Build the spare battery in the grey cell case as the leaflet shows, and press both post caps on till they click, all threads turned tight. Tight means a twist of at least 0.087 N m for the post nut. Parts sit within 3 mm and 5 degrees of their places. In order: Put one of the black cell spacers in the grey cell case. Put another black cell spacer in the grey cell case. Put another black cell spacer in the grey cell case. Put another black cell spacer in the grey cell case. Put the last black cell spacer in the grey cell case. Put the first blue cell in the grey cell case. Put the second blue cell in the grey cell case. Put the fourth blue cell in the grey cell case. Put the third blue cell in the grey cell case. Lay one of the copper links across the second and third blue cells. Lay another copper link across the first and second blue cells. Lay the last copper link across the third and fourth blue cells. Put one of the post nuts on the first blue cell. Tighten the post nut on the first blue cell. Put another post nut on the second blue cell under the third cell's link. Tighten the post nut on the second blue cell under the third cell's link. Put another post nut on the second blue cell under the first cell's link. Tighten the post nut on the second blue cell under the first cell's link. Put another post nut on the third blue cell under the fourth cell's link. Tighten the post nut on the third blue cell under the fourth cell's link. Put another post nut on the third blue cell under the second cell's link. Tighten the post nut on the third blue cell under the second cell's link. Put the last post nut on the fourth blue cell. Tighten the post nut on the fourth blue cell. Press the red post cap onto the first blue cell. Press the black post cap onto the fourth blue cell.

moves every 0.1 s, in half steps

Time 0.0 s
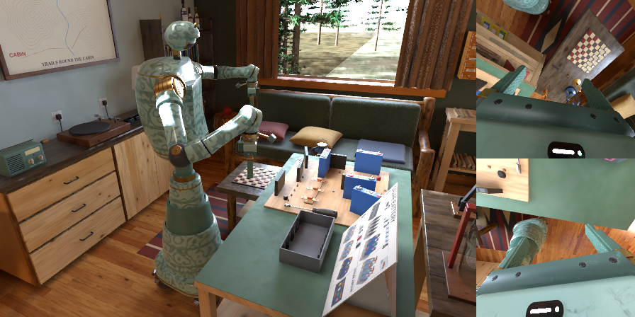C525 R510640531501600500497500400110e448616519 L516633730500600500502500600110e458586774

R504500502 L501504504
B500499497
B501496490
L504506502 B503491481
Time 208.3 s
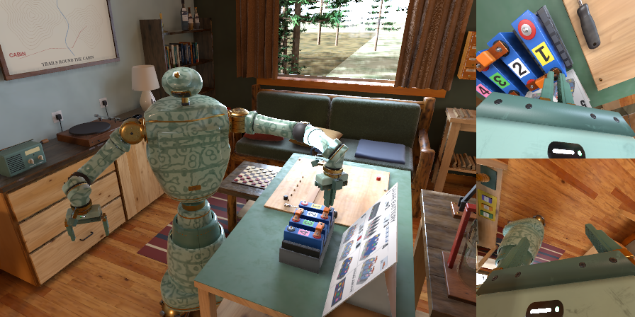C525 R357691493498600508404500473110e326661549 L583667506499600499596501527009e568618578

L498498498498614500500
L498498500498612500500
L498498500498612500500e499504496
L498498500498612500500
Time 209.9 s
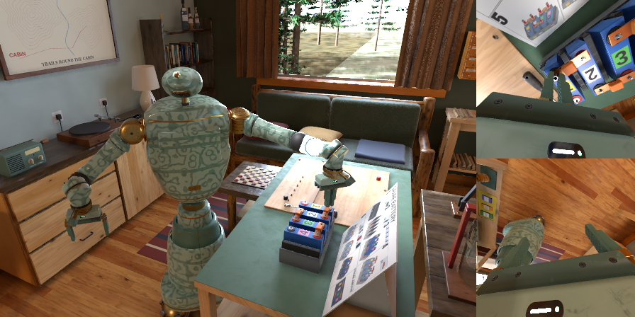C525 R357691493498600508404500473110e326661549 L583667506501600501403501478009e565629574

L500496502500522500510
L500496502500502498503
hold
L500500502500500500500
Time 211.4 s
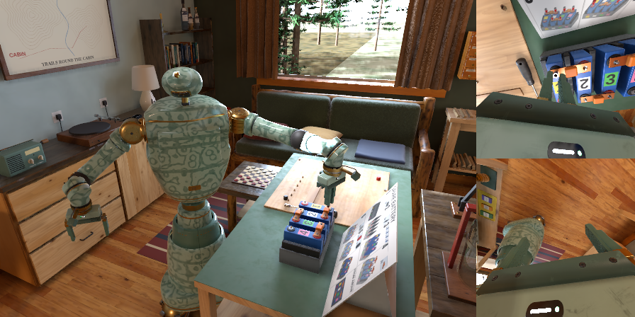C525 R357691493498600508404500473110e326661549 L583665506501600502430502428012e566626575

L500498502500390502500
L500498502500388502500
L500500502500390500500
L498500500500390500500
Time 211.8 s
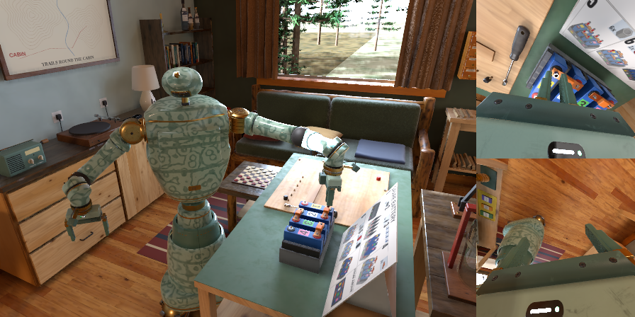C525 R357691493498600508404500473110e326661549 L583665506499600501504501400016e567623575

L498498500500390500500
L500498500500390502500
L500500502502390502500
L500498500502390502500
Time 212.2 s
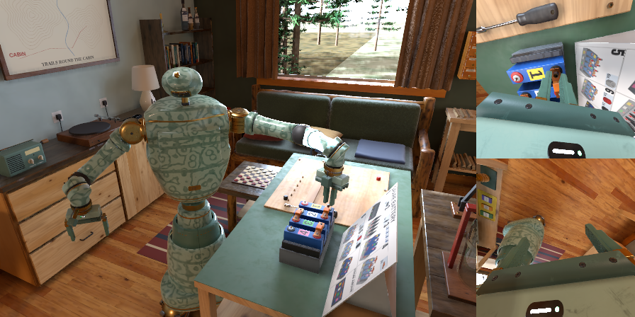C525 R357691493498600508404500473110e326661549 L583665506498600500575502433016e568620576

L498498500500390500500
L498498500500390500500
L500500502500388500500
L500500502500388500500
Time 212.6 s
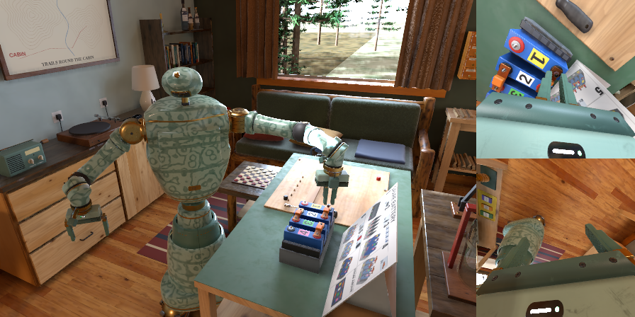C525 R357691493498600508404500473110e326661549 L583665506499600499600501507016e568618577

L500500500502388502500
L500498500500390502500
L500498500500392500500
L500498502500392500500
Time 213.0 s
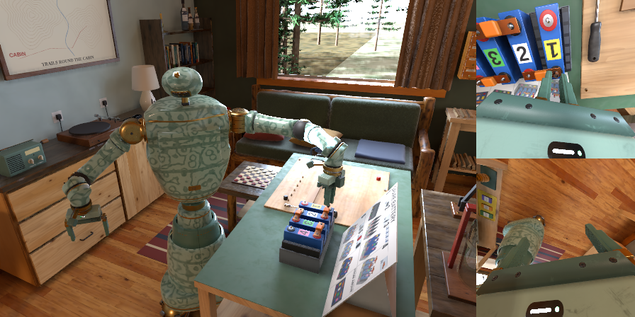C525 R357691493498600508404500473110e326661549 L583665506500600498564501577016e569616578

L500498502500388502500e502480500
L500500502500388502500
L500500502502390500500
L498500502502390500500
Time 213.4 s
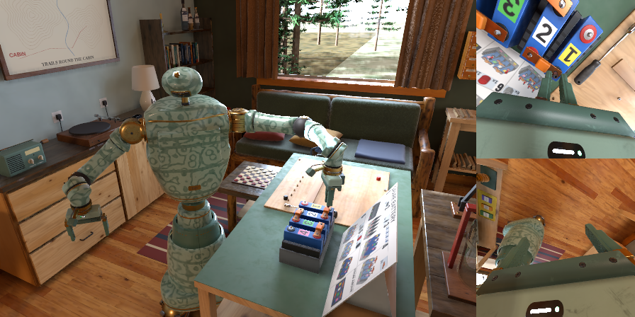C525 R357691493498600508404500473110e326661549 L583665506501600499489501599016e569612578

L498498500500388500500
L500500500500398500500
L500506500500428500500
L500514500500462500500
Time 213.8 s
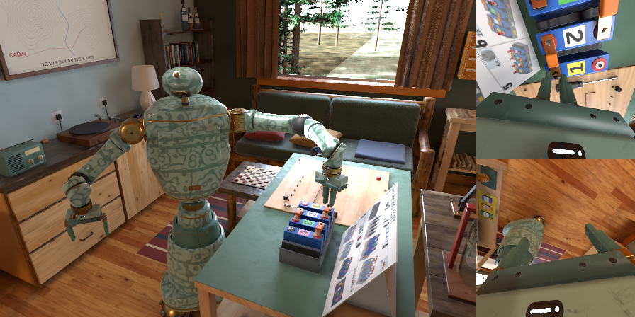C525 R357691493498600508404500473110e326661549 L583666506502600500433501574016e568610578

L500512502
hold
L500500502500500500500
L500498500500500500484
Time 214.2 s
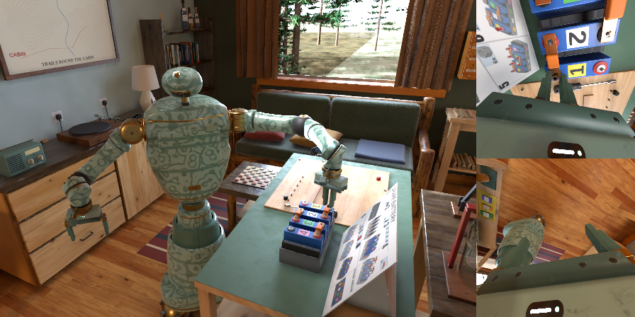C525 R357691493498600508404500473110e326661549 L583667506502600500431501572016e569611578

hold
hold
hold
L498498502500508500500
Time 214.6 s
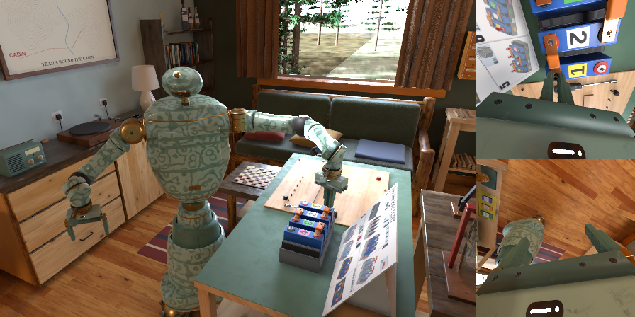C525 R357691493498600508404500473110e326661549 L583667506502600500431501572009e568611578

L498498502500544500500
L498498502498586500500
L498498502498608500500
L498498500500612500500
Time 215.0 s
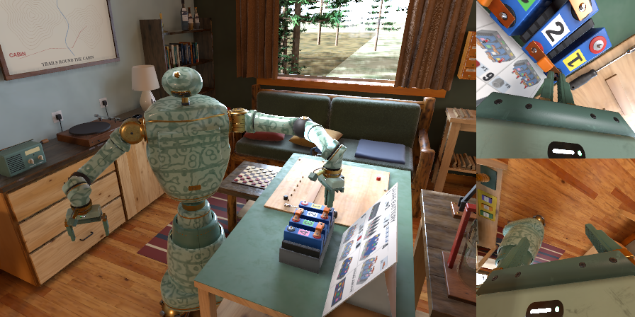C525 R357691493498600508404500473110e326661549 L583667506501600499485501599009e569613579

L498498500500612500500
L498498500500612500500
L500498500498612500500
L500498500498612500500e502506502
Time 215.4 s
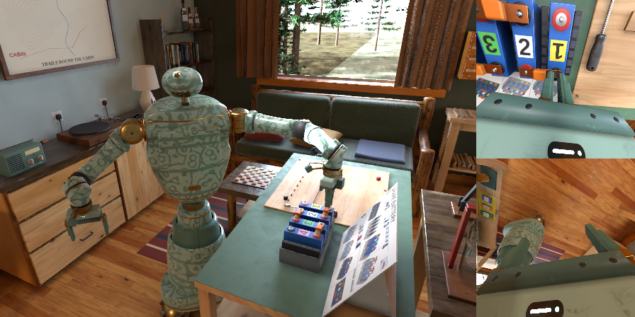C525 R357691493498600508404500473110e326661549 L583667506500600499562501578009e569616578

L500498500498612500500
L498498500500612500500
L498498500500612500500
L498498500498610500500
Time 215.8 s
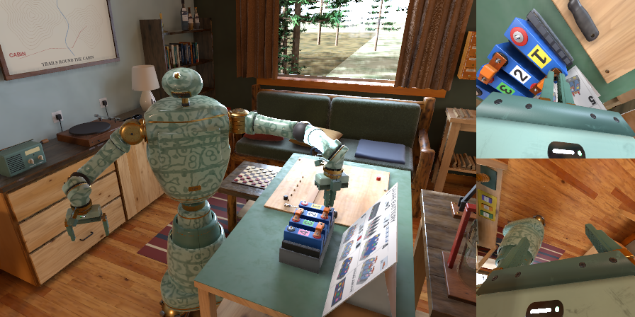C525 R357691493498600508404500473110e326661549 L583667506499600500600501509009e569618578

L498498500498610500500
L498498500498612500500
L498498502500612500500
L498498502500614500500
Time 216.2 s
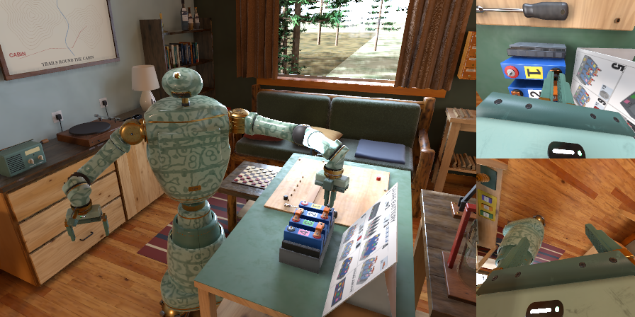C525 R357691493498600508404500473110e326661549 L583667506499600500575501434009e568621577

L498498502500612500500
L498498502498612500500
L498498502500610500500
L498498502500612500500
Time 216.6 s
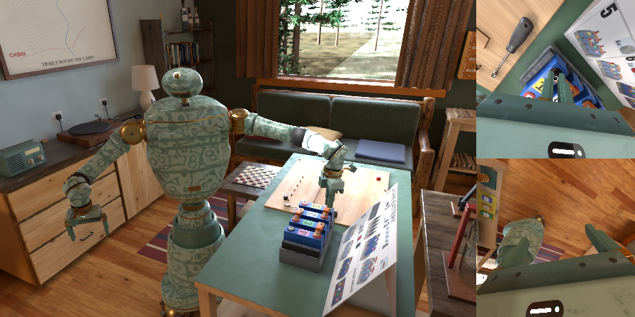C525 R357691493498600508404500473110e326661549 L583668506500600501504501400009e567623576

L498498502500612500500e496506498
L498498502500612500500
L498498502500612500500
L498498502500612500500
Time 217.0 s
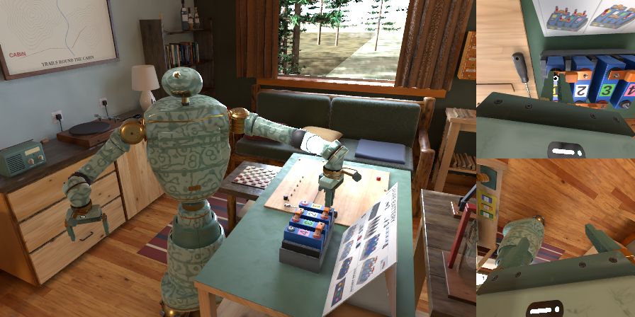C525 R357691493498600508404500473110e326661549 L583668506501600501430501429009e566625575

L500496502500612500500
L500496502500606500500
L500496502500566500500
L500496502500526500510
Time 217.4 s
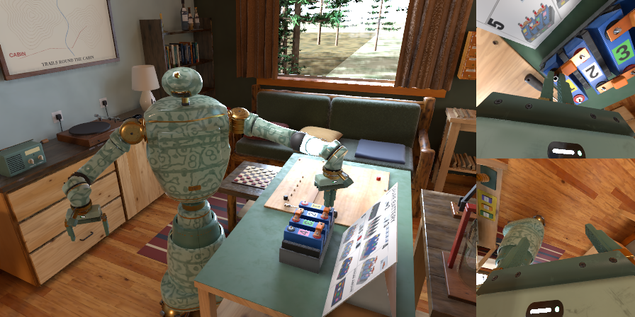C525 R357691493498600508404500473110e326661549 L583668506501600501402501481011e566628575

L500496502500504500503
L500498502
hold
hold
L500500502
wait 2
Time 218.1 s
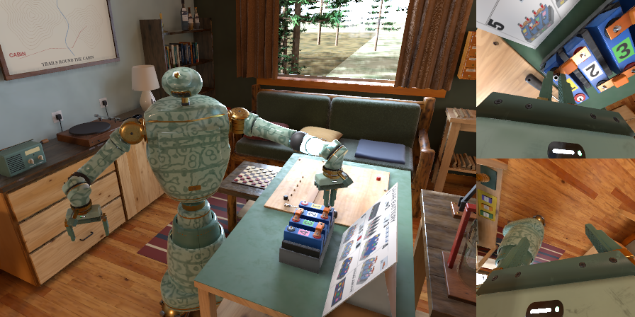C525 R357691493498600508404500473110e326661549 L583667506501600501402501481012e566628575

L500490500
L500482500500492500500
L498484502500456500500
L498492502500414500504
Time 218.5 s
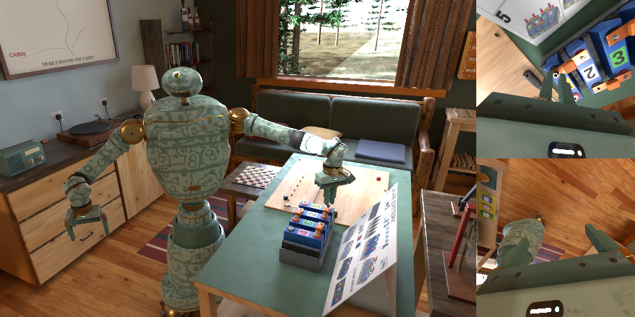C525 R357691493498600508404500473110e326661549 L583665506501600501408501461015e566626575

L500498502500392500500
L500500500500388500500
L500500500500390502500
L498498500500390502500
